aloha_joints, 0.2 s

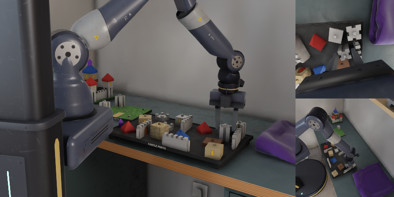R joints 56 60 74 0 46 -48, 352 -433 812, 0 0 -100, -15 -99 0, 43. Torso joints 527. Base. Camera -829 -439 1202, 94 22 -25, 23 -97 1
[0.979, 1.046, 1.288, 0.002, 0.810, -0.831, 0.39, 0.527, 0.000, 0.000, 0.000]

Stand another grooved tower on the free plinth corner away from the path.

[0.979, 1.062, 1.285, 0.002, 0.796, -0.831, 0.39, 0.527, 0.000, 0.000, 0.000]
